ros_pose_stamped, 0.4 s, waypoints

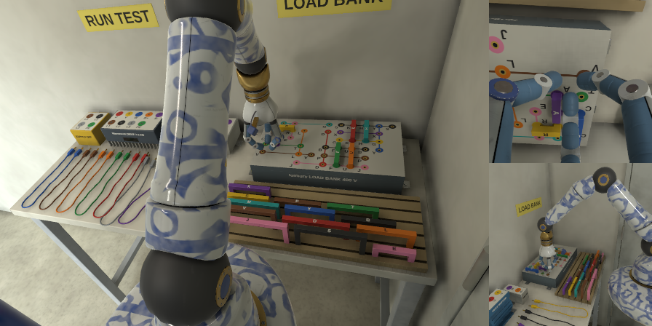R 552 34 84, 1 -2 -100, 46 89 -1, 17, tips 0 -18 145, 14 8 145, -13 7 145. Base. Camera -96 -185 645, 68 31 -67, 27 -95 -17
pose: {position: {x: 0.5523, y: 0.0344, z: 0.0837}, orientation: {x: 0.239, y: 0.971, z: -0.008, w: 0.006}}
gripper: {position: 0.0168}
thumb: {thumb_x: 0.0000, thumb_y: -0.0184, thumb_z: 0.1452}
index: {index_x: 0.0141, index_y: 0.0080, index_z: 0.1446}
middle: {middle_x: -0.0127, middle_y: 0.0073, middle_z: 0.1448}
base: {forward: 0.0000, left: 0.0000, turn_left: 0.000}

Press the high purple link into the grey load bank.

pose: {position: {x: 0.4933, y: 0.0480, z: 0.0819}, orientation: {x: 0.473, y: 0.881, z: -0.014, w: -0.007}}
gripper: {position: 0.0218}
thumb: {thumb_x: 0.0000, thumb_y: -0.0196, thumb_z: 0.1461}
index: {index_x: 0.0165, index_y: 0.0100, index_z: 0.1462}
middle: {middle_x: -0.0162, middle_y: 0.0092, middle_z: 0.1463}
base: {forward: -0.0001, left: 0.0001, turn_left: 0.000}
